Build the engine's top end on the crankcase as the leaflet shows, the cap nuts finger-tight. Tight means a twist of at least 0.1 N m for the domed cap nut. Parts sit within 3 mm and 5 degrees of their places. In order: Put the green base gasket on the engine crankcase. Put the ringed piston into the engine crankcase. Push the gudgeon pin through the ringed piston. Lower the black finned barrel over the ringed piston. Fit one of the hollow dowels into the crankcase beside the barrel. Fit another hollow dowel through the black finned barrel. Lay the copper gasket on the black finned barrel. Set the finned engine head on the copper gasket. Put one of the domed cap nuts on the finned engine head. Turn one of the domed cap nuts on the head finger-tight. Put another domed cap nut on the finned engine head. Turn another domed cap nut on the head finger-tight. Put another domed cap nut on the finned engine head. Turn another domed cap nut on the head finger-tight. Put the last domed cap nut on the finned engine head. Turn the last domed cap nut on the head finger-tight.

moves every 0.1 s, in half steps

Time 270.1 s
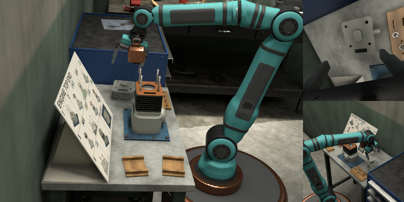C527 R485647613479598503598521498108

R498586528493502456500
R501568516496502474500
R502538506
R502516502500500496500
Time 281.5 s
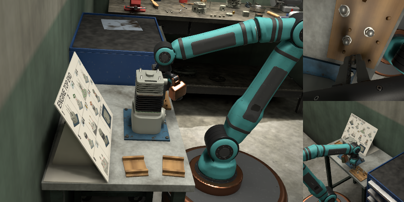C527 R524678593501600500583499555012

R498442500500496502500
R494404496500488502500
R485378491500478500500
R471364482500466500500
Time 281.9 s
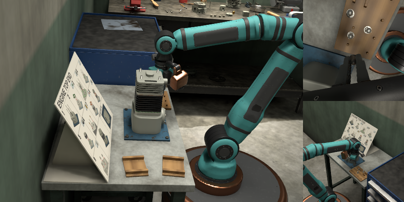C527 R523663592500600500580500561012

R458364474500458500500
R450370463500448500500
R445376453500442500500
R440384439500440500500
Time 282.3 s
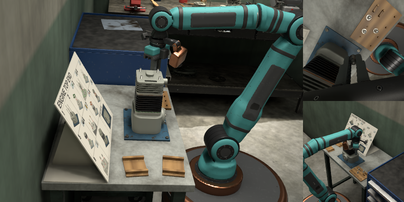C527 R514639586500600500558500582012

R438392428500440500500
R441410411500444500500
R446432403500450500500
R463468414498464500500
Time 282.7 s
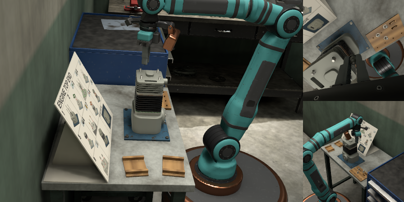C527 R504622572500600501526499596012

R478500437498476500500
R492512466498488500500
hold
R500502498
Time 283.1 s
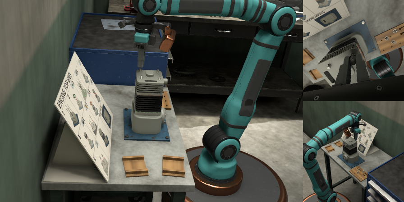C527 R501622563500600500516500599012

hold
hold
R502498500
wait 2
R504500500
